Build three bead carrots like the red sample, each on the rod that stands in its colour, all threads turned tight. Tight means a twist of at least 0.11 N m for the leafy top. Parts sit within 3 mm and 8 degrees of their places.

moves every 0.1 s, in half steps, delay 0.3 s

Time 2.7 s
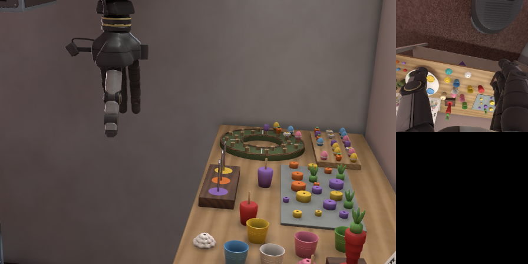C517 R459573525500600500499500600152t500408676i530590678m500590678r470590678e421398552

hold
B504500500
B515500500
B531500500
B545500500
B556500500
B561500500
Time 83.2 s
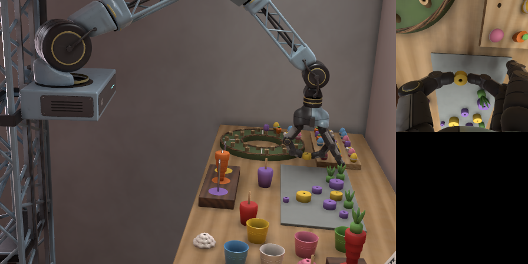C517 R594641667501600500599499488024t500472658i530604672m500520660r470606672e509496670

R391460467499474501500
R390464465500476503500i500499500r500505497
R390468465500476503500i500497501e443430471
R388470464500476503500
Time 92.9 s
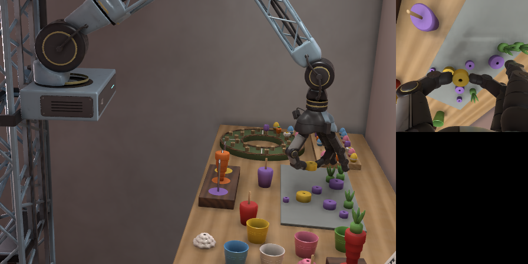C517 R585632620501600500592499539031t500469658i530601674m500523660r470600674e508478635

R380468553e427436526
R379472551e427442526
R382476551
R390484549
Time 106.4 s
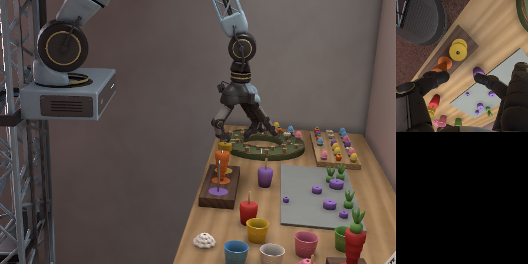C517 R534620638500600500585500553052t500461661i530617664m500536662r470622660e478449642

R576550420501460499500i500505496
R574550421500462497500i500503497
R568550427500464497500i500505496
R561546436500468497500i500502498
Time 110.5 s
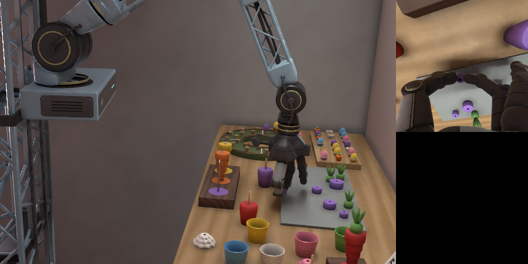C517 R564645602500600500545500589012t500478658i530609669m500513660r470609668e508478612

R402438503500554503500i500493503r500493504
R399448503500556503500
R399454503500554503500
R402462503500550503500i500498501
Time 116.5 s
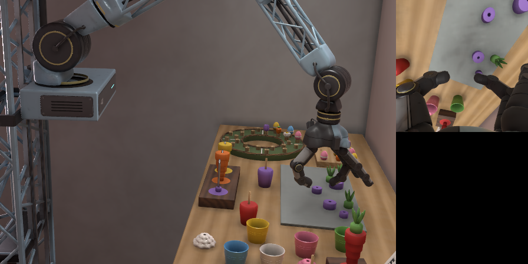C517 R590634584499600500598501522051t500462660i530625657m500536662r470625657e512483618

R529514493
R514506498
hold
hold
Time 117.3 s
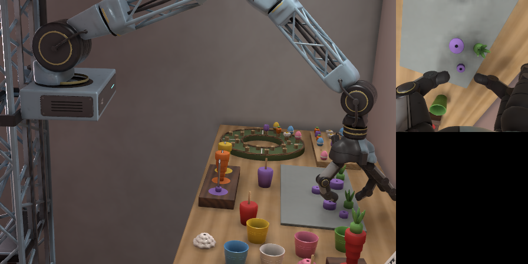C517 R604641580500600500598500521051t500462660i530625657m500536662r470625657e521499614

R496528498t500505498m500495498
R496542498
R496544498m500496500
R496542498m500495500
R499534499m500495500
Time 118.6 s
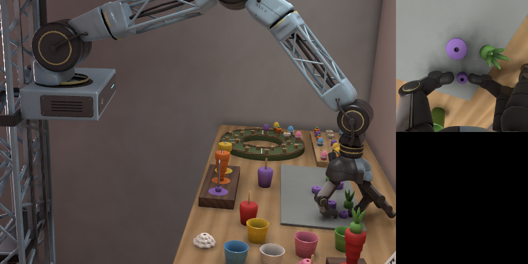C517 R603654580500600500598500521027t500472658i530625657m500522660r470625657e524507613

Rt500501498i500499501m500498498r500499501
Rt500502498i500494505m500495497r500494505
Rt500504497i500493506m500492495r500493506
R500498500t500504498i500493506m500493496r500492506
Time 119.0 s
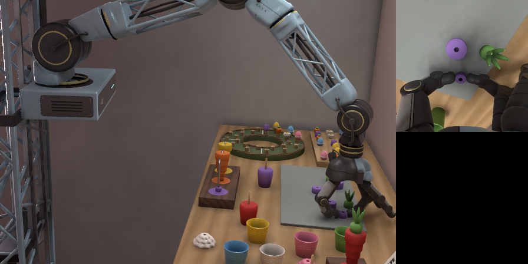C517 R603654580500600500598500521020t500474659i530625657m500518661r470625657e524507613

R500492500t500505498i500492506m500492497r500492506
R499476501i500492506r500492506
R494460503i500492506r500492505e489472515
R483440505i500492505r500492505e481452518
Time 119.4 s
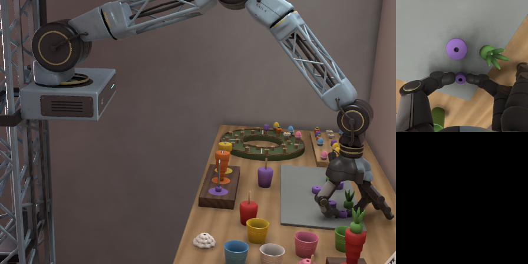C517 R603654580500600500598500521019t500475657i530619662m500517659r470618662e524507613

R470426509499500501500i500492505r500492505e470432517
R450418513i500492505m500492496r500492505e458414517
R428424519i500492504r500492505e451406520
R408438527r500492504e444406522
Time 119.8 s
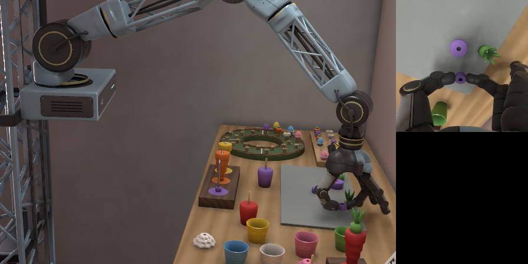C517 R602647580500600500598499521019t500475658i530609669m500517660r470608669e521501615

R397450529501498501500e440410520
R388460532i500495502
R387464533r500498501
R384470533
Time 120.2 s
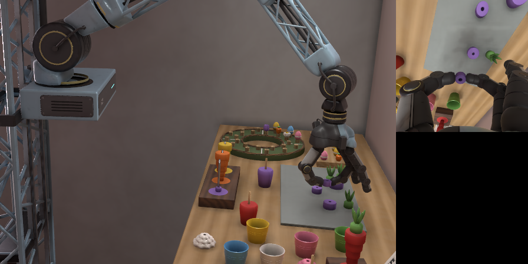C517 R589631584501600500598499521019t500475658i530599674m500517660r470599675e511482618

R384474533
R384478533500498503500
R384480533
R384484533
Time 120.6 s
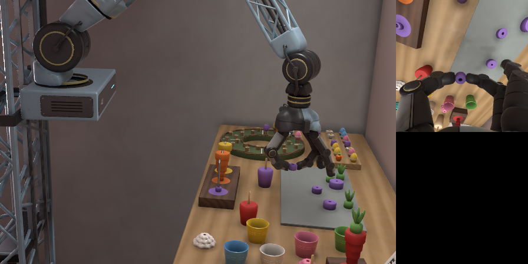C517 R566624591501600500598499522019t500475658i530595676m500517660r470595676e498466622

R385488532
R394494529
R407500526
R428506519500498503500e477484510
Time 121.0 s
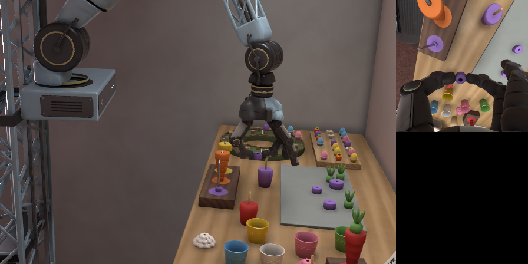C517 R542620598501600500597499523019t500475658i530595676m500517660r470595676e485453624

R451508515
R473508509
R489506502
hold
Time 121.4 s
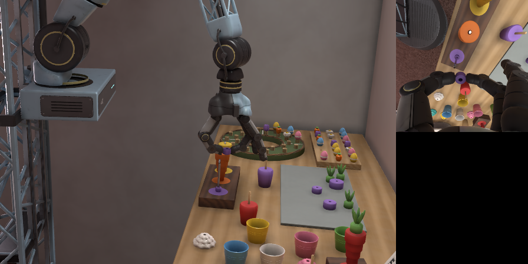C517 R523620603501600500597499523019t500475658i530595676m500517660r470595676e476447625

R500500500
hold
hold
hold
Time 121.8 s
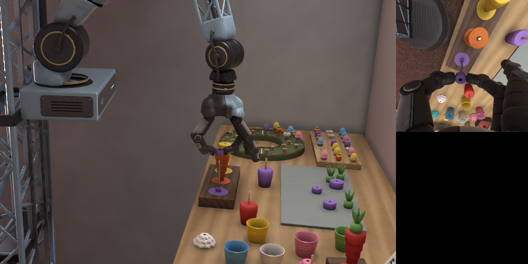C517 R520621604500600500597500523019t500475658i530595676m500517660r470595676e475446625

R503504500
R503510500
R503520500
R501530501
R501548501
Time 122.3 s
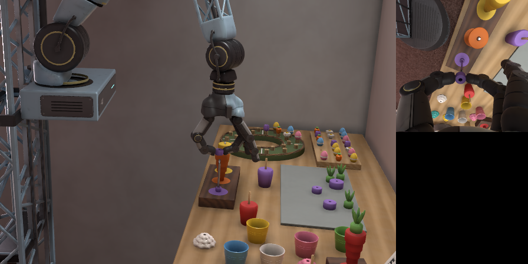C517 R520621604500600500597500523019t500475658i530595676m500517660r470595676e476447625

R500566500
R500578500
R500580500
R500564500
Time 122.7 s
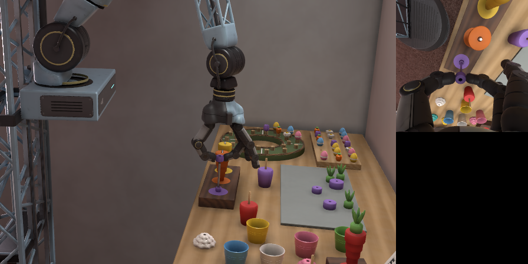C517 R520627605500600500597500524019t500475658i530595676m500517660r470595676e481451623

R500542500
R499518501
hold
hold
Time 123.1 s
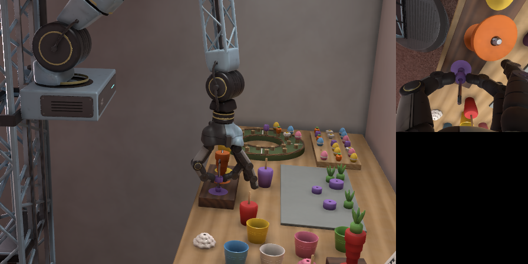C517 R520643604499600500597501523019t500475658i530595676m500517660r470595676e494461617

hold
R500500500t500502499m500496498
R500502500t500500499m500499500
Rt500499500m500501500
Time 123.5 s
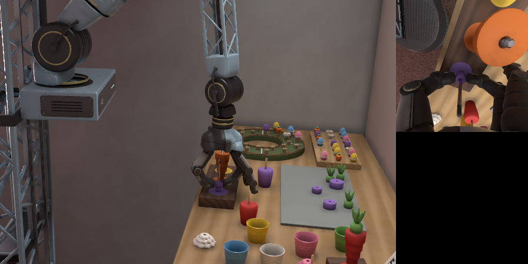C517 R520645605500600500597500523019t500475658i530595676m500517660r470595676e495463616

Rt500499500
R500498500t500499500m500501500
R500492500t500498500m500501500
R500476500t500495500i500502499m500505499r500502499
R500458500t500491500i500515492m500511499r500515492
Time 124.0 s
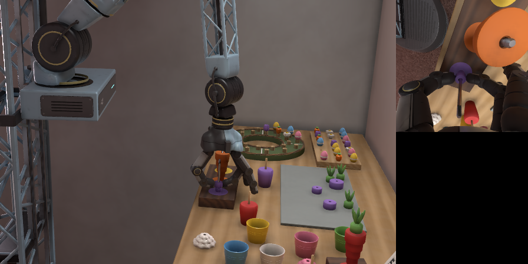C517 R520645605500600500597500523021t500474658i530595676m500518660r470595676e496463616

R503434500t500490501i500517491m500513500r500522487
R506416500t500489506i500516490m500513503r500522486
R517408504500504500500t500491510i500515489m500511507r500514490
R532416509500506500500t500495507i500513490r500509493
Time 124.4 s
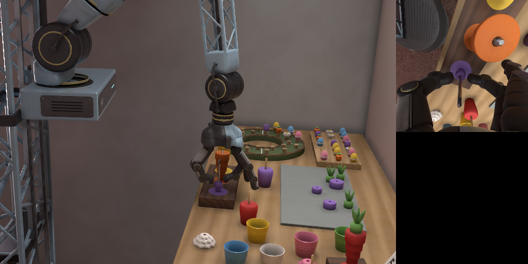C517 R520641605500600500597500524030t500470657i530598674m500523660r470599675e492460617

R559442514500510500500t500499502i500509493r500505495e477484548
R581472518499512501500i500506496
R599502523499516501500r500504496
R611520523500518500500r500505496
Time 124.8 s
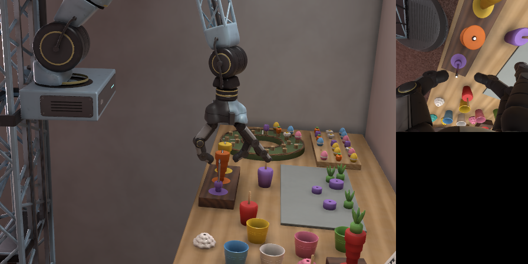C517 R523623605501600500598499521056t500458665i530619661m500538666r470621660e479449625

R615532525500518500500
R615536525500518500500
R615540528500518500500r500501499
R613542526500520497500
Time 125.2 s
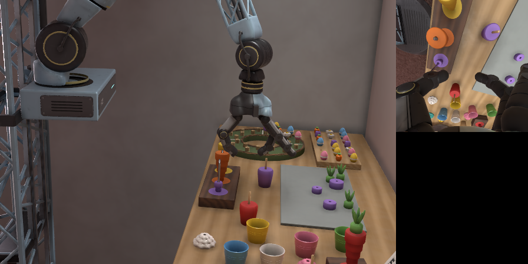C517 R542621609500600500599500511057t500459665i530625657m500539667r470621660e485454633

R612544525500520497500
R612544525500518497500e560580530
R605544523500516497500e554580527
R591542520500516497500e547574519
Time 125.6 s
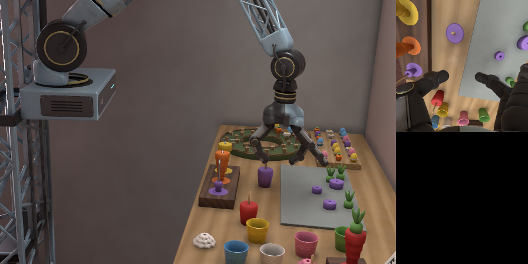C517 R566629614499600500600501498056t500459664i530625657m500539667r470625657e500468639

R570534514500512497500e535558511
R550524511500508497500e524542505
R529514506500504497500e513524502
R513506502e506510500
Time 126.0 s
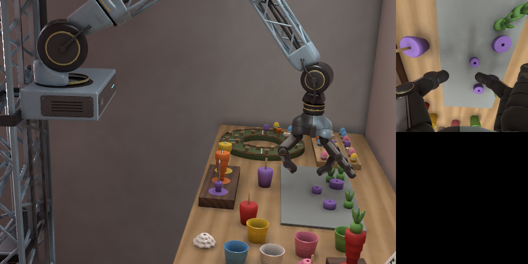C517 R587638619499600500599501485056t500459664i530625657m500539667r470624657e511485645

hold
hold
hold
hold
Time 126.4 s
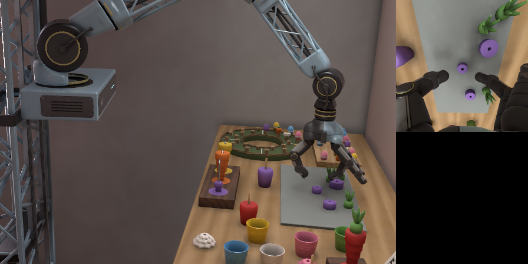C517 R594641621499600500598501481056t500459664i530625657m500539667r470624657e515491646

R500500500
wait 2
R500512500t500503495m500496495
R500526500t500505494m500495494
R499540499m500495494
R501544499t500502497m500496497
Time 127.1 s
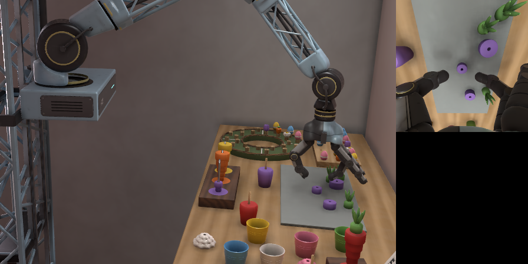C517 R594641621500600500598500482056t500459664i530625657m500539667r470624657e515491646

R500542500m500496499
R500534500t500501500m500495500
R500520500t500502500m500495500
R499510499t500503501m500495500
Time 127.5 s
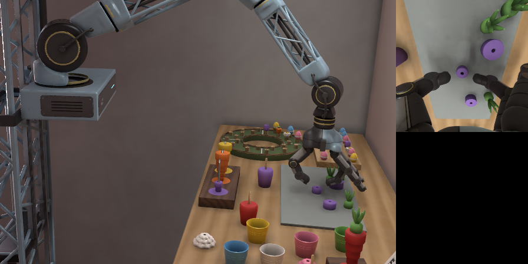C517 R594648620500600500598500482045t500464658i530625657m500533660r470624657e517496645

Rm500495500
R500502500t500505500m500495500
R500500500t500506500m500495500
Rm500495500
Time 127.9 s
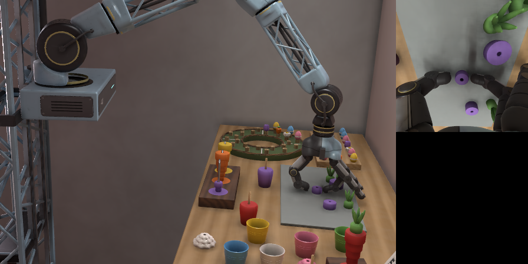C517 R594653621500600500598500482038t500466657i530625657m500527660r470624657e519499645

Rt500504500m500495500
Rt500499500m500499500
Rt500501499i500498502m500497498r500498501
Rt500503498i500494505m500495497r500495504
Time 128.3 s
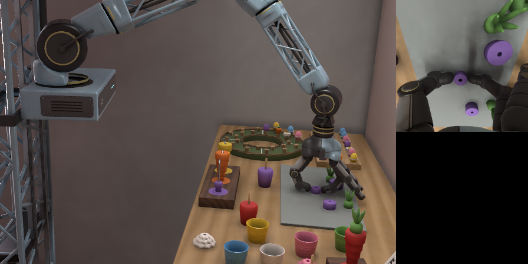C517 R594653621500600500598500482028t500471658i530625657m500522660r470624657e519499645

Rt500505498i500493506m500493497r500493506
R500496500t500504498i500493506r500492506
R500492500t500506498i500492506m500492497r500492506
R499476499i500492506r500492506
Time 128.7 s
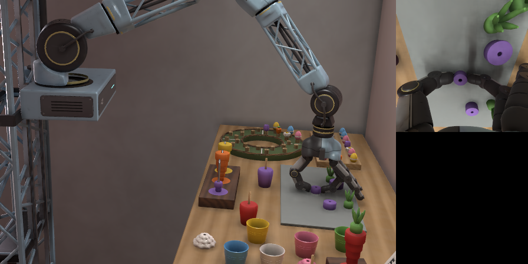C517 R594653621500600500598500482026t500471658i530621660m500520659r470621660e519499645

R493460498i500492506r500492505
R483438496500498500500i500492505r500492505
R471424494500494500500i500494504r500492505
R448420488500490500500i500498501r500492505e453422496
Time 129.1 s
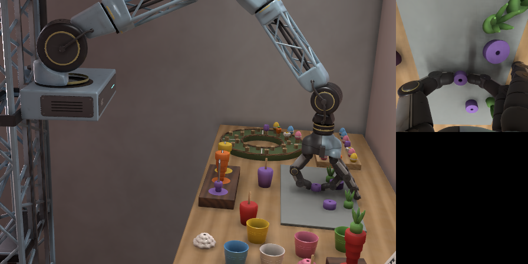C517 R594652621500600500598500482025t500472657i530613666m500520660r470613666e518498645

R427426483501486501500i500497502r500492505e447416492
R406440480501484501500
R395452477500482503500
R386462476500482503500
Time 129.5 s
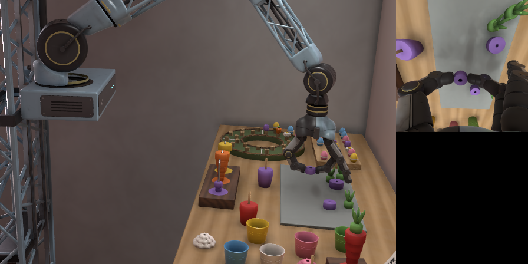C517 R586636619501600500599499486024t500472657i530606671m500520660r470602673e511485644

R385468475499482501500i500500499
R381474473499482501500
R381476473500482503500i500499500r500500499
R381480473500482503500i500495502
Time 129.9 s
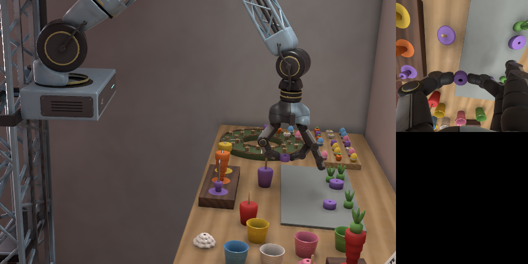C517 R565626614501600500600499499024t500472657i530603673m500520660r470598676e499468640

R384482474501482501500i500494503r500499500
R389486477500482503500i500494503r500497501e447458472
R401490477500484503500e454466477
R423496484500488503500e467478482
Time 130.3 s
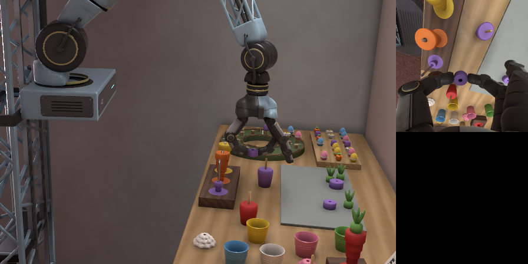C517 R541622609501600500599499512024t500472657i530600674m500520660r470597675e486455633

R447498486501492501500e478486485
R471500492e490492492
R486502497499498501500e497498497
Re501500501
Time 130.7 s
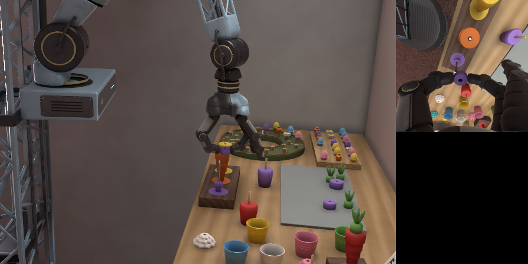C517 R522620605501600500598499522024t500472657i530596676m500520660r470595676e476447627

hold
hold
hold
hold
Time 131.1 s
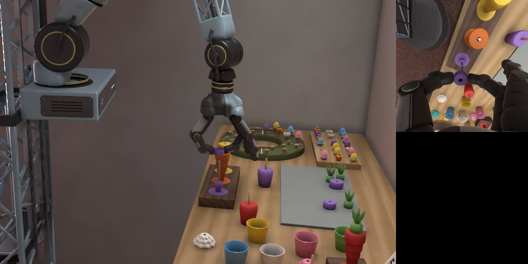C517 R519620605500600500597500524024t500472657i530596676m500520660r470594676e475446625

R500502500
R503508500
R504516502
R503524500
R501538499
R501550499
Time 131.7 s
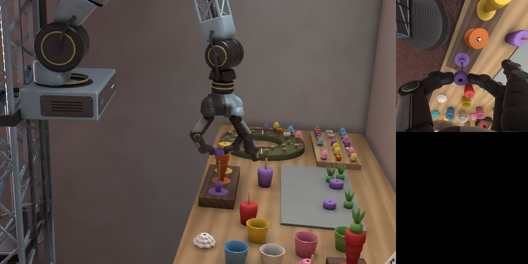C517 R519621605500600500597500524024t500472657i530596676m500520660r470594676e475446626

R500564500
R500570500
R499558501
R500538500
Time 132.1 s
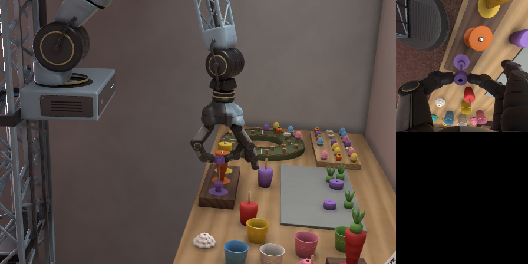C517 R520628605500600500597500523024t500472657i530596676m500520660r470594676e482451623

R499516501
hold
hold
hold
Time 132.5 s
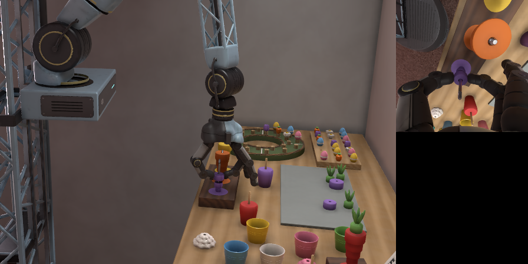C517 R520640605500600500597500523024t500472657i530596676m500520660r470594676e492459619

R500500500t500502499i500499500m500496498
R500502500t500499500i500499500m500499500
Ri500501500m500501500
Rt500499500i500501500
R500498500t500499500m500501500
